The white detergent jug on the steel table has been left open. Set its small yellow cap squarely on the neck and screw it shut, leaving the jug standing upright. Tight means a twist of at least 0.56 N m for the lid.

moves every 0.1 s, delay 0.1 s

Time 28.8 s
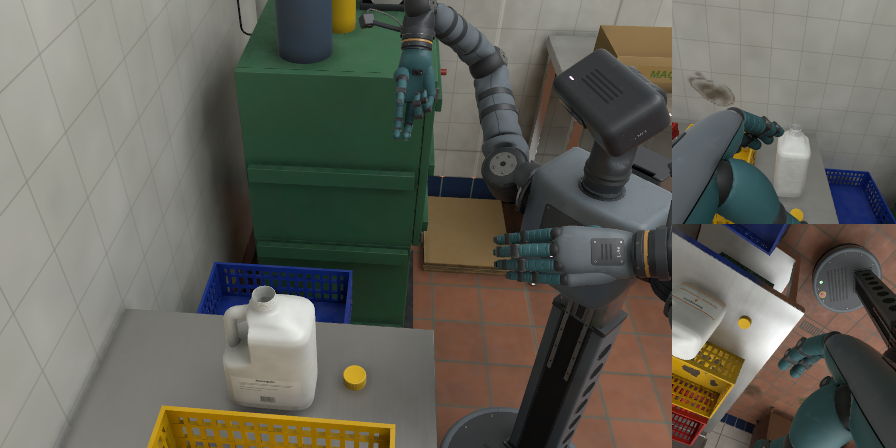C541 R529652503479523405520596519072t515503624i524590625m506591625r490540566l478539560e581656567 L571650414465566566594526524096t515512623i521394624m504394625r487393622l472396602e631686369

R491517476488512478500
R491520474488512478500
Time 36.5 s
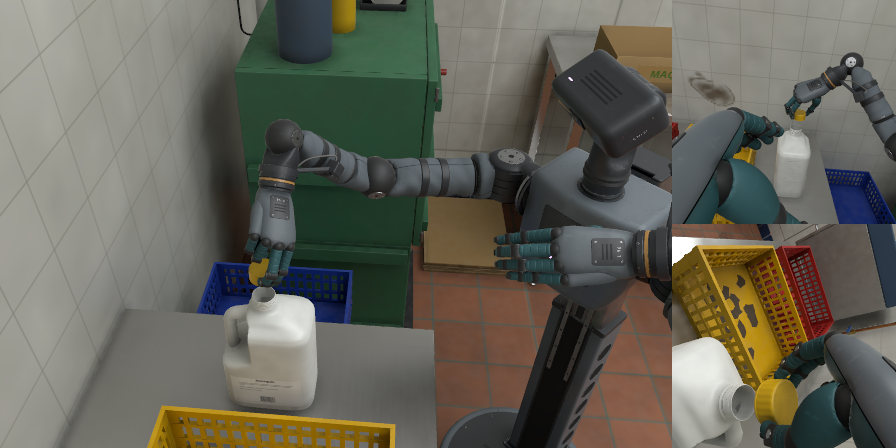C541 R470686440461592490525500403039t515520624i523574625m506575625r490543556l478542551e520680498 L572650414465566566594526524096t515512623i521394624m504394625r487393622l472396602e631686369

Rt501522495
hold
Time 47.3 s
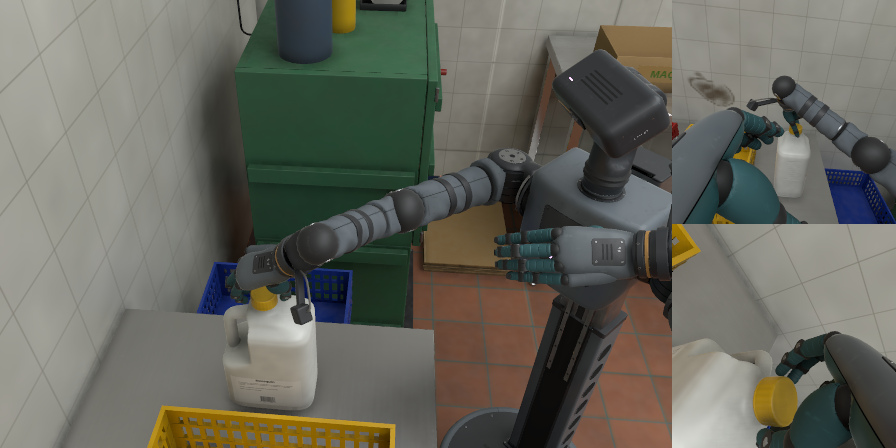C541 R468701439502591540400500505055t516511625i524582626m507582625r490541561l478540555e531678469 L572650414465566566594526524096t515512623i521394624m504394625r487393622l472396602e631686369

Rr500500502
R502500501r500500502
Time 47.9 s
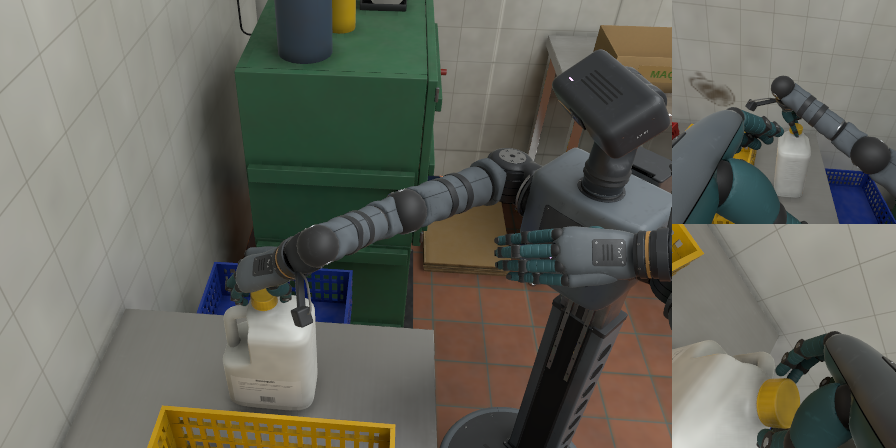C541 R468701438502591540400500505054t515512625i524582626m507582625r490541565l479539560e532677468 L572650414465566566594526524096t515512623i521394624m504394625r487393622l472396602e631686369

R503500503500485500500
R504501503500477500500e482520531
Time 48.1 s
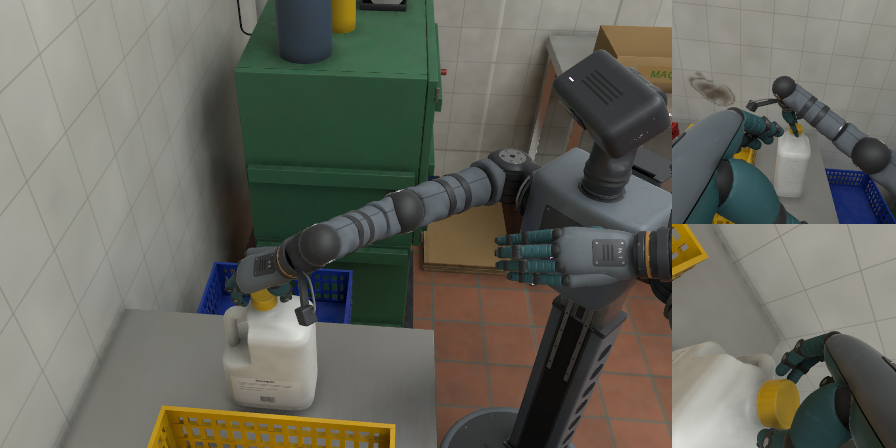C541 R469701438498591541400500494054t515512625i524582626m507582625r490541566l479539560e528681473 L572650414465566566594526524096t515512623i521394624m504394625r487393622l472396602e631686369

R504500503500470500500e482519534
R504499503500466500500
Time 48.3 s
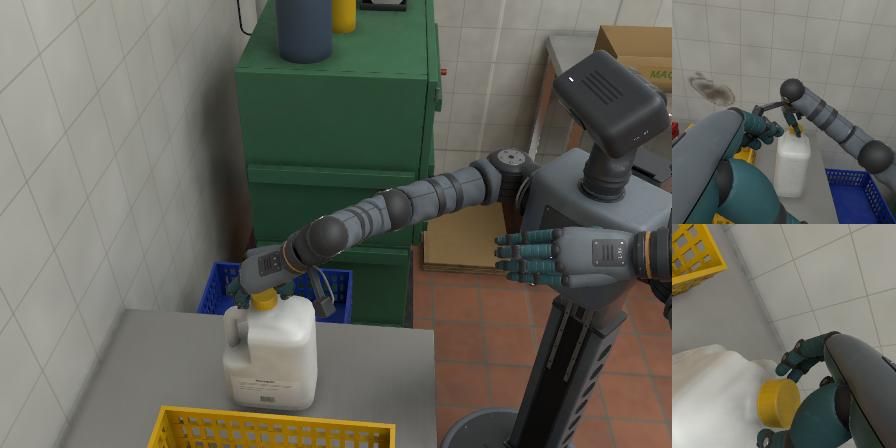C541 R469701438488591539404500472054t515512625i524582626m507582625r490541566l479539560e524686481 L572650414465566566594526524096t515512623i521394624m504394625r487393622l472396602e631686369

R503499503500466500500
R503499503500466499500
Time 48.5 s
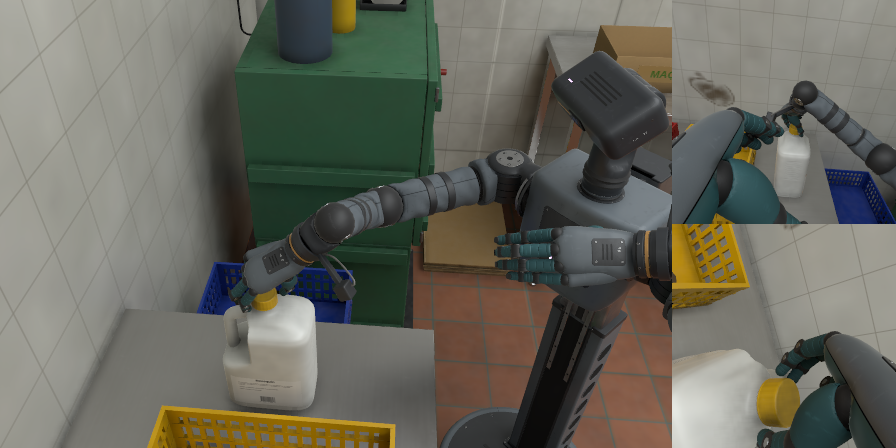C541 R469701438480591536412500453054t515512625i524582626m507582625r490541566l479539560e523688485 L572650414465566566594526524096t515512623i521394624m504394625r487393622l472396602e631686369

R503500503500466499500
R503500503499466500500
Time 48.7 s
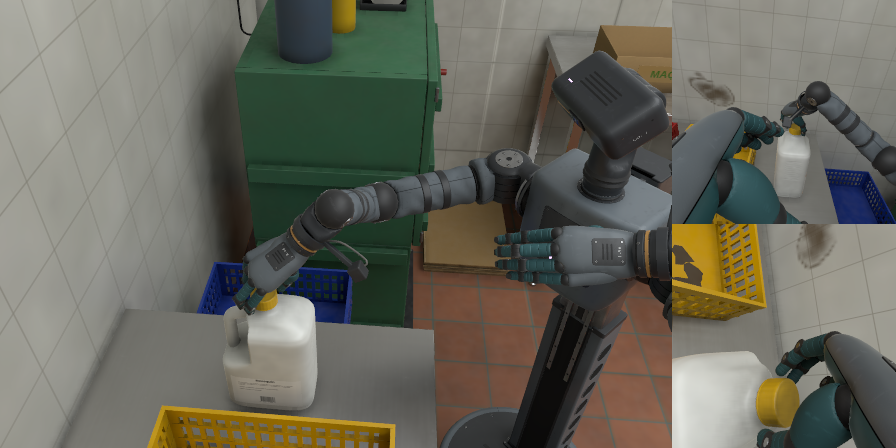C541 R469701438470591528432500427054t515512625i524582626m507582625r490541566l479539560e521692495 L572650414465566566594526524096t515512623i521394624m504394625r487393622l472396602e631686369

R503500503499466500500
R502499503500466500500
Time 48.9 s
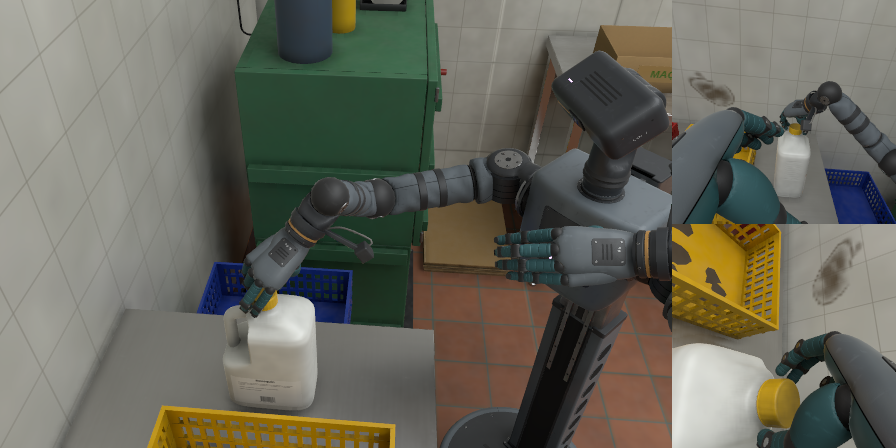C541 R469701438464591519453500412054t515512625i524582626m507582625r490541566l479539560e520694500 L572650414465566566594526524096t515512623i521394624m504394625r487393622l472396602e631686369

R502499503500466500500
R502500503500465499500
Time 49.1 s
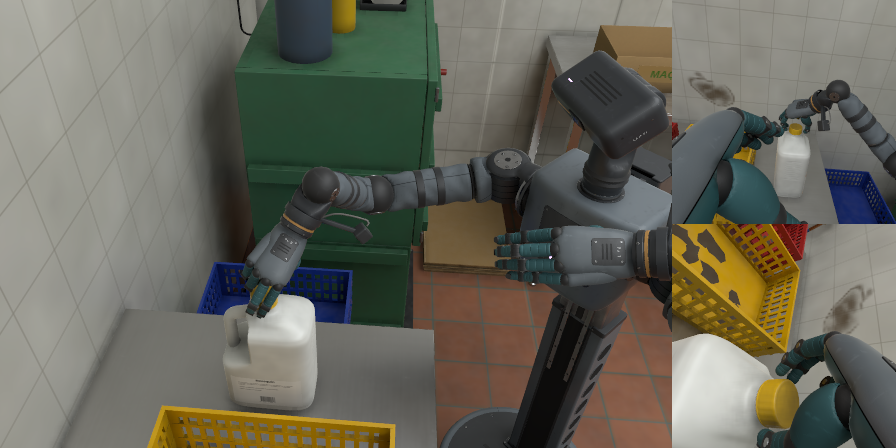C541 R469701438460591509478500403054t515512625i524582626m507582625r490541566l479539560e520694503 L572650414465566566594526524096t515512623i521394624m504394625r487393622l472396602e631686369

R501499504500466500500t500502500i500498500m499498500
R501499503500473500500t500507500i500493500m499492500
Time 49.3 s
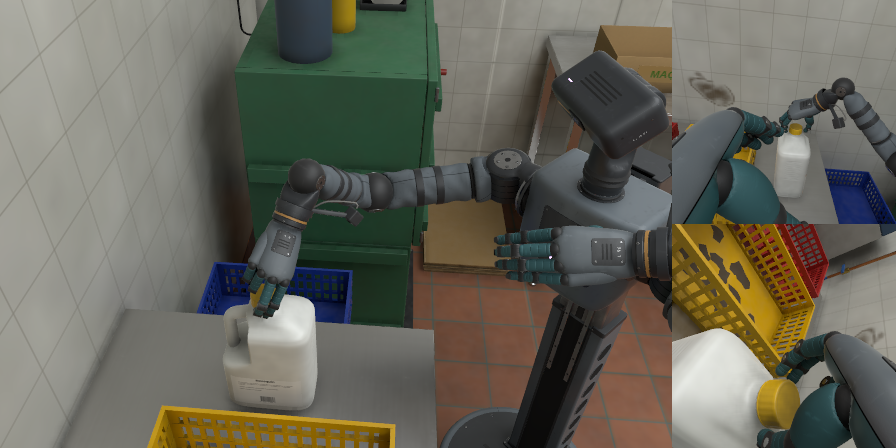C541 R469701439459591498504500400054t515513625i524582626m507581625r490541566l479539560e520693504 L572650414465566566594526524096t515512623i521394624m504394625r487393622l472396602e631686369

R501500502500481500500t500512500i500488500m500488500
R502500500500490500500t500512500i500488500m500488500
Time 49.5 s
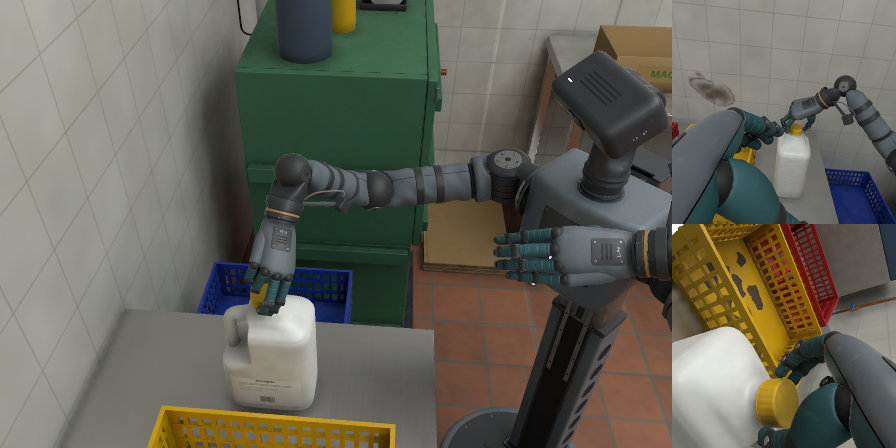C541 R469701439460591492519500402043t515517625i524576626m506576626r490541566l479539560e520692503 L571650414465566566594526524096t515512623i521394624m504394625r487393622l472396602e631686369

R502499500t500502499i500497499m500498499
R502499501500505500500t500514497i499496499m500495497r500500498l500500498
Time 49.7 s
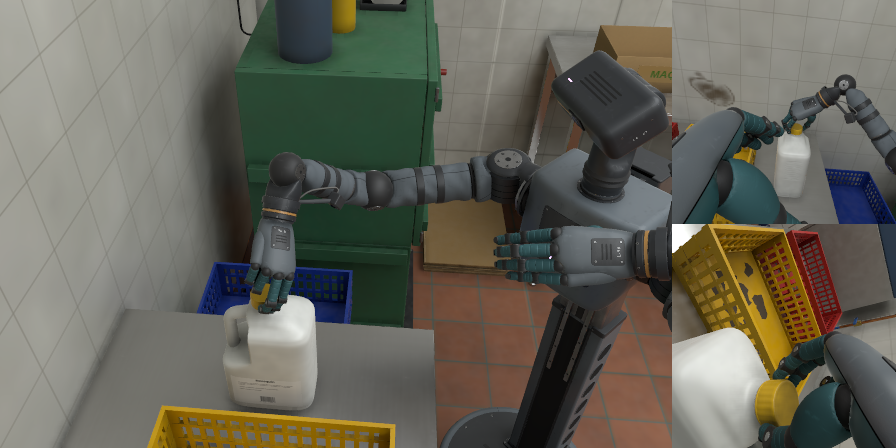C541 R469701439461591491522500402042t515517625i524573626m506574626r490541566l479539560e520692503 L572650414465566566594526524096t515512623i521394624m504394625r487393622l472396602e631686369

R502500501500511500500t501526493i498492497m500490495r500500497
R502499500500517501500t502531491i498488497m500486495l501500497
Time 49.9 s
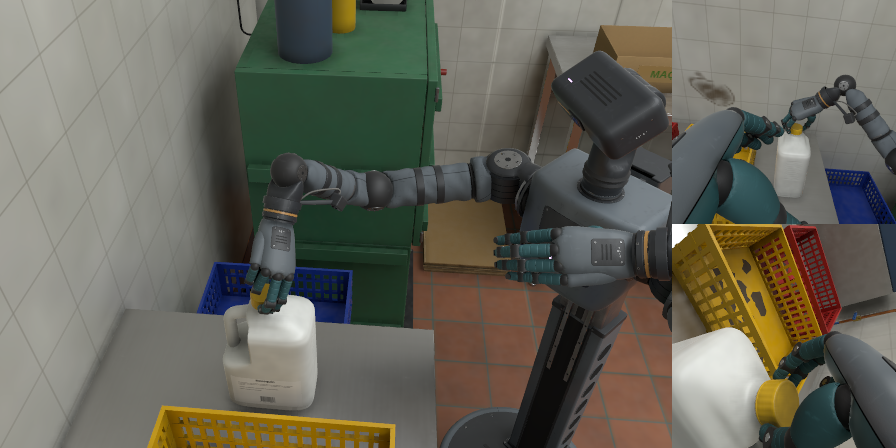C541 R469701439460592493516500401041t515518624i524574625m506575625r490541565l478539559e520692503 L571650414465566566594526524096t515512623i521394624m504394625r487393622l472396602e631686369

R502499499500522501500t503529492r500500497
R502499498500524500500t503530492i499485497m499483495r500500497l501501497
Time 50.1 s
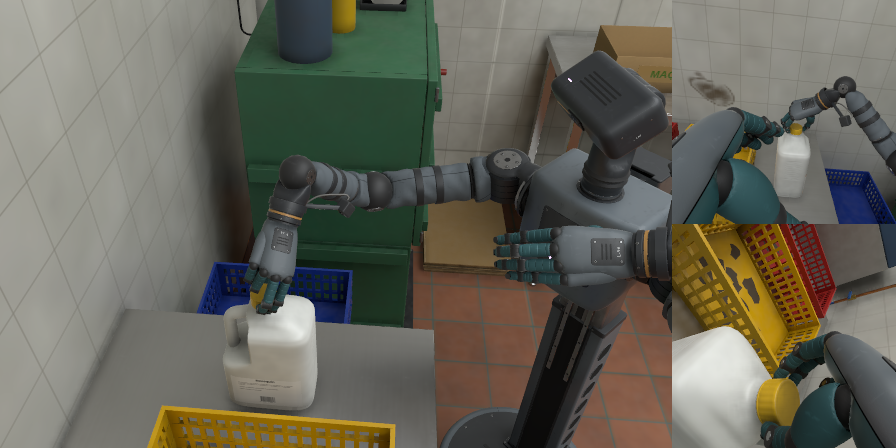C541 R469701439459591501497500400040t515520624i524574625m507575625r490540563l479539557e520694504 L572650414465566566594526524096t515512623i521394624m504394625r487393622l472396602e631686369

R501500498500525500500
R501502498500525500500r500500497l500500498
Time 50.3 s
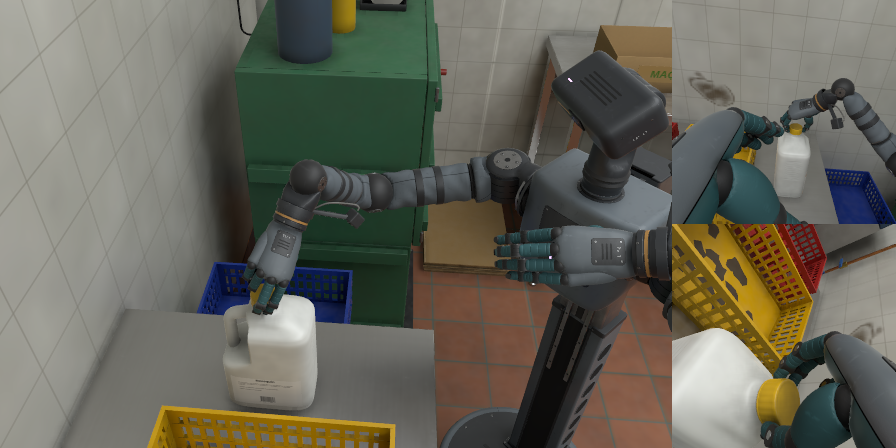C541 R469702439460591509478500402039t515519624i524573625m506574625r490540561l479540555e520694503 L572650414465566566594526524096t515512623i521394624m504394625r487393622l472396602e631686369

R501504499500524500500i498486497l500500498
R500506499500524500500
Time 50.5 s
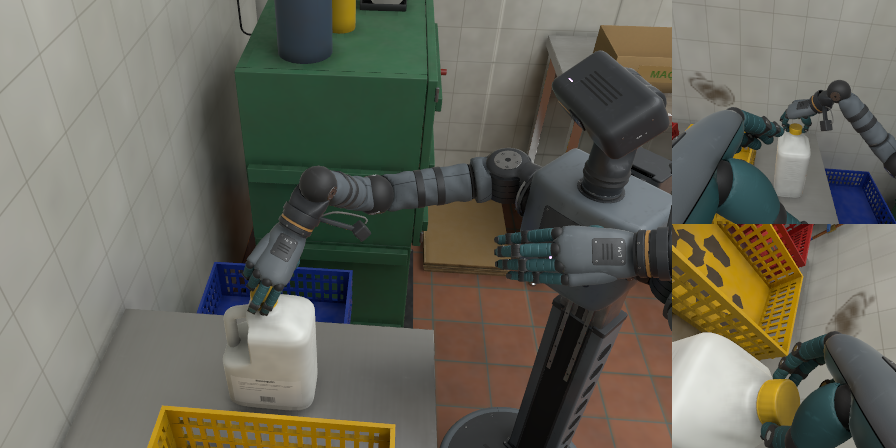C541 R469702438462591515461499408039t514519624i524573625m506574625r490540560l479540554e520694501 L572650414465566566594526524096t515512623i521394624m504394625r487393622l472396602e631686369

R500507500501525500500t505530491r500501497l500501498
R500506500501525499500
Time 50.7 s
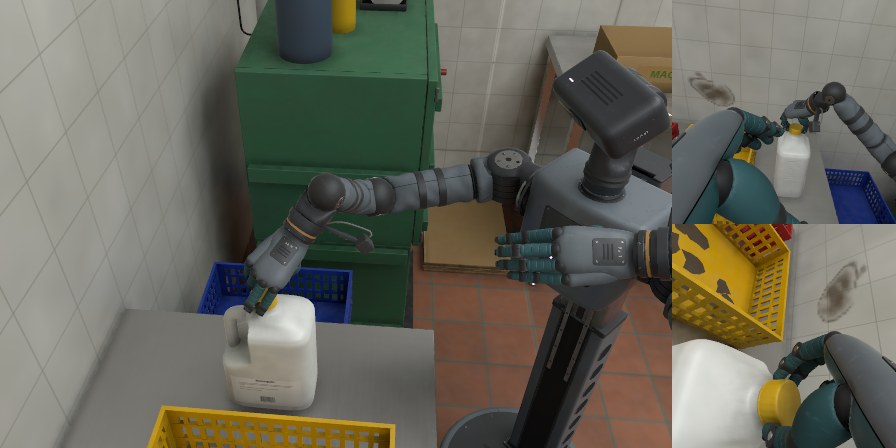C541 R469702438465591522444499417039t512519624i524573625m506575625r490541559l479540553e520694498 L572650414465566566594526524096t515512623i521394624m504394625r487393622l472396602e631686369

R499506501501525499500
R499506501501526499500t510531491r500501499l500501499
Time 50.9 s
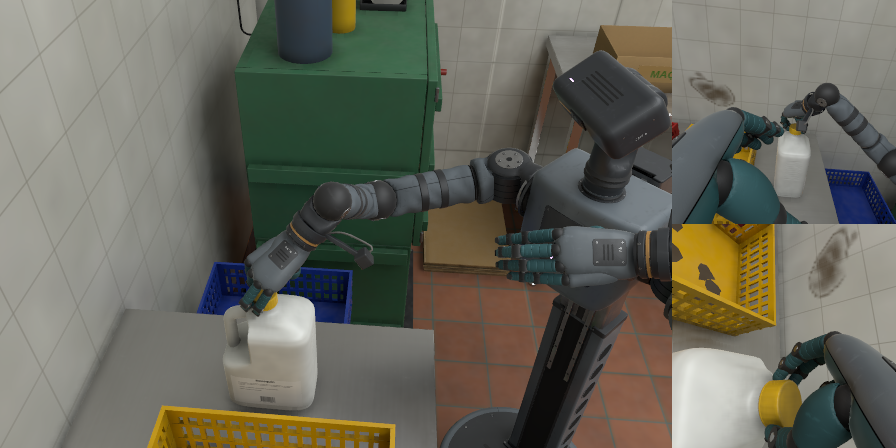C541 R469702438470591528430499428039t509519624i525571625m506574625r490541557l478541552e521693494 L572650414465566566594526524096t515512623i521394624m504394625r487393622l472396602e631686369

R499505502501526499500
R499505503501525499500t515532491i497489498r499501499l500501499
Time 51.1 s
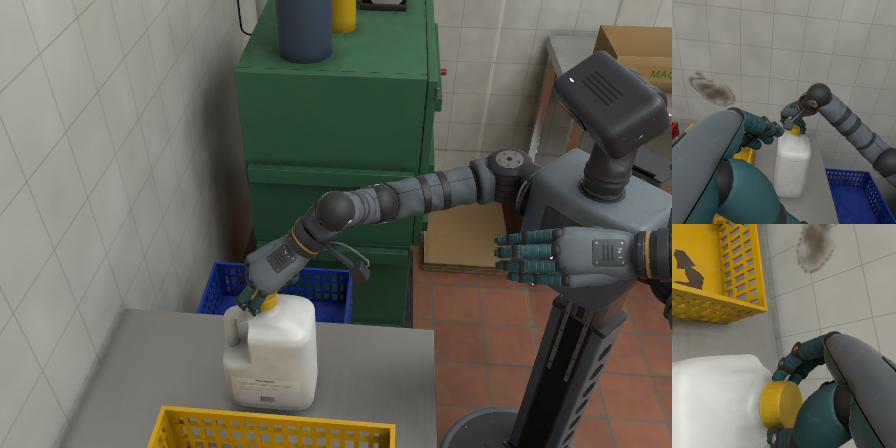C541 R469702437475591532418498442038t507519624i525570624m506574625r490542557l478541552e522691490 L572650414465566566594526524096t515512623i521394624m504394625r487393622l472396602e631686369

R499505504501523498500
R500505504501518498500t519532491i497490498r499501499
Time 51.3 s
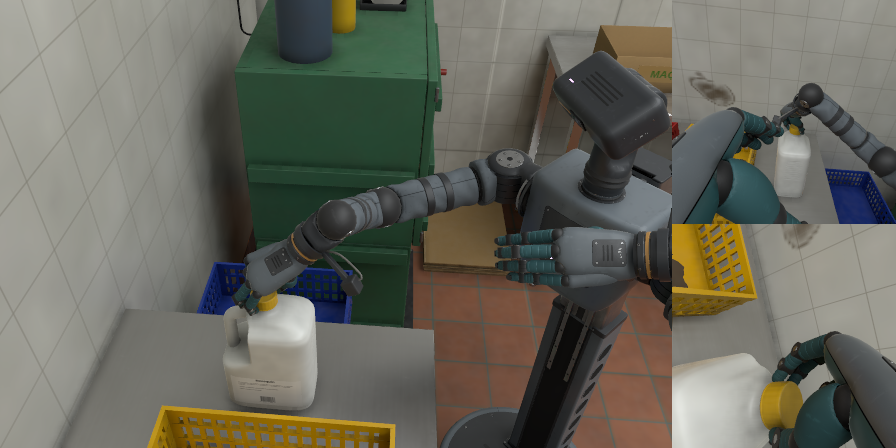C541 R469702437481592535410498456038t505519624i525570624m507574624r490542556l478542551e523690486 L572650414465566566594526524096t515512623i521394624m504394625r487393622l472396602e631686369

R500505505502513499500
R501505504502508499500t519533490
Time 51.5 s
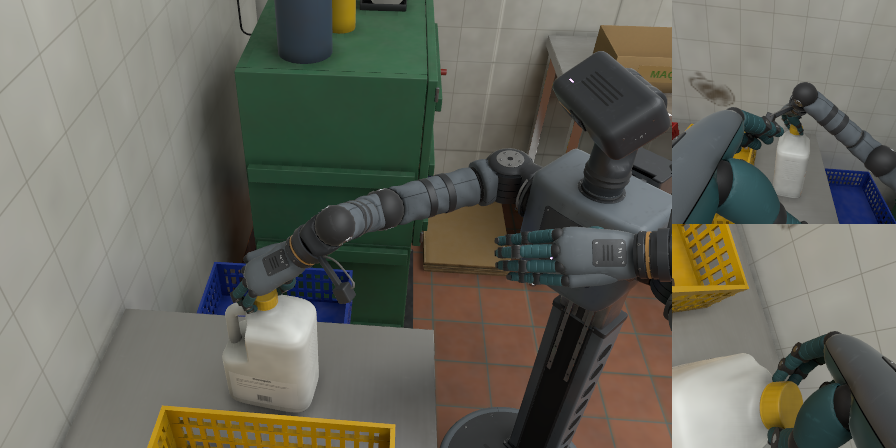C541 R469702437483591537407498463039t507518624i524570624m506574625r489543556l478542551e523689483 L572650414465566566594526524096t515512623i521394624m504394625r487393622l472396602e631686369

hold
R501505504501503498500t521533490
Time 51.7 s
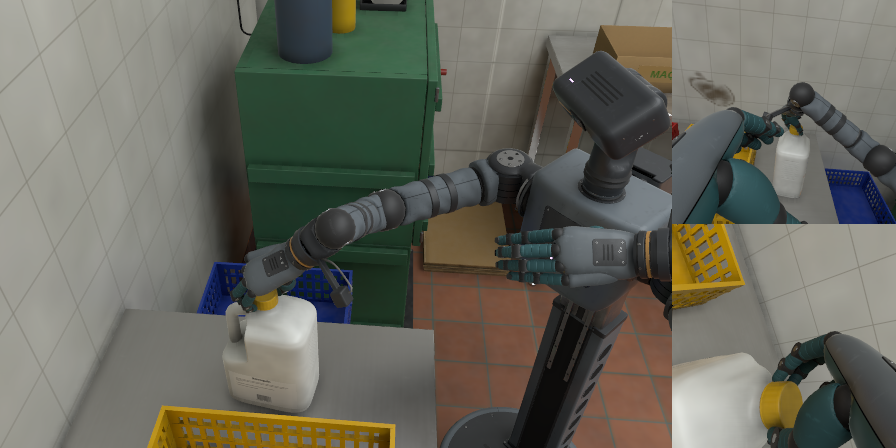C541 R469702437484591537406498465039t507518624i525570624m506574625r489543556l478542551e524689483 L572650414465566566594526524096t515512623i521394624m504394625r487393622l472396602e631686369

hold
Rt518529492i498491498m499487496
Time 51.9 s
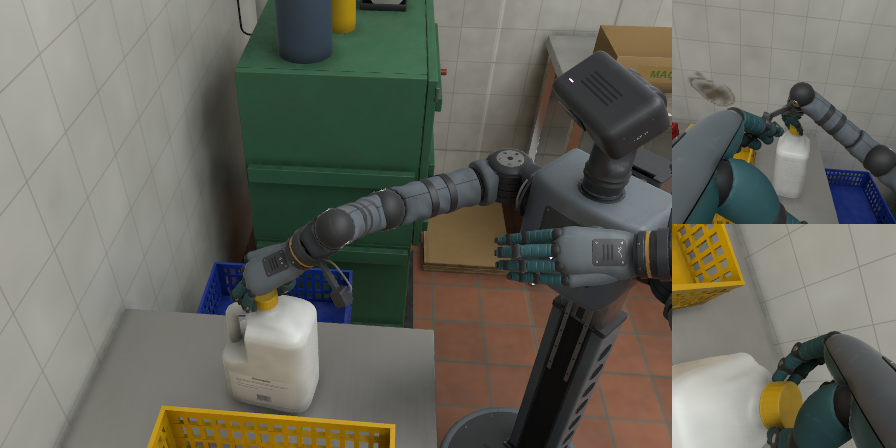C541 R469702437484591537407498465039t508518624i525570624m506574625r489543556l478542551e524689483 L572650414465566566594526524096t515512623i521394624m504394625r487393622l472396602e631686369

R501503504501499498500t508512499i499496500m499494499
R501501504501494498500t499500500i500501500m500500501
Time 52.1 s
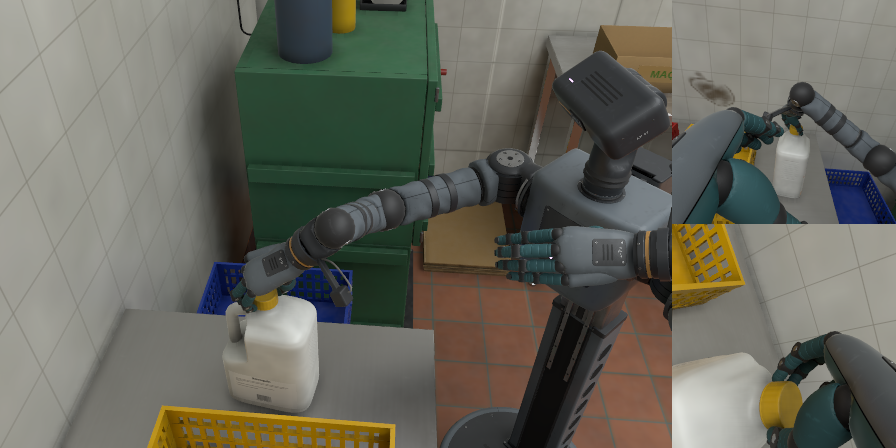C541 R469702438484591537407499463039t508518624i525571624m506574625r489543556l478542551e523689483 L572650414465566566594526524096t515512623i521394624m504394625r487393622l472396602e631686369

R502499504501491499500t499499500m500501500
R502497504501491499500t499499500i500502500m500502500e498499509
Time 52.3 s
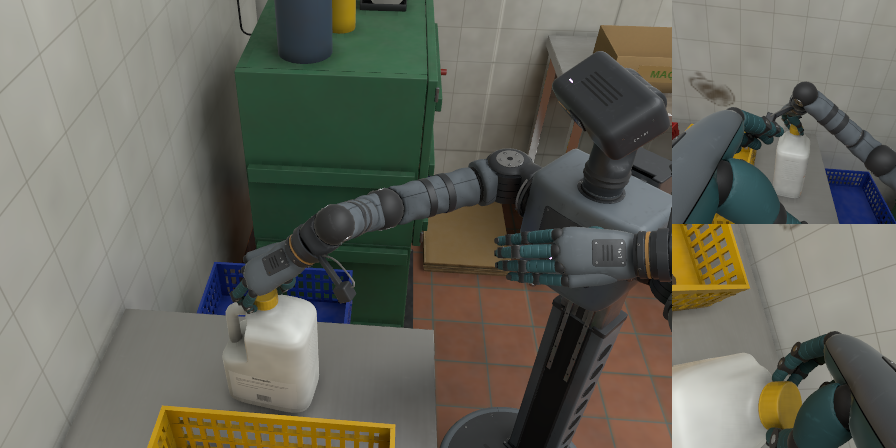C541 R469702438481591536410499456042t507516624i525572624m506575625r489543556l478542551e523689485 L572650414465566566594526524096t515512623i521394624m504394625r487393622l472396602e631686369

R502497504500494499500t500498499i500502500m500502499
Rt500496499i499504500m500504499r500500501
